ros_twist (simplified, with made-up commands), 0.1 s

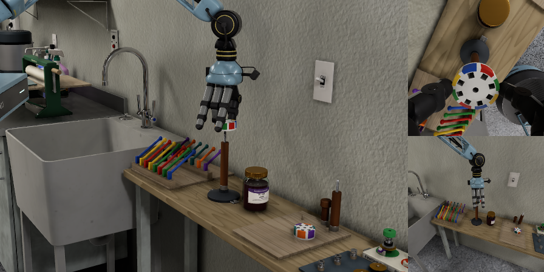R 761 163 248, 1 -2 -100, -54 -84 1, 60, tips 0 -44 176, 30 105 172, 0 40 178, -30 105 172. Camera 579 -1423 612, 7 96 -25, 100 -7 1

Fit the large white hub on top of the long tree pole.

twist: {linear: {x: 0.000, y: 0.006, z: -0.017}, angular: {x: 0.00, y: 0.00, z: 0.00}}
gripper: {position: 0.046}
thumb: {thumb_x: 0.000, thumb_y: 0.000, thumb_z: 0.000}
index: {index_x: 0.000, index_y: 0.000, index_z: 0.000}
middle: {middle_x: 0.000, middle_y: 0.000, middle_z: 0.000}
ring: {ring_x: 0.000, ring_y: 0.000, ring_z: 0.000}
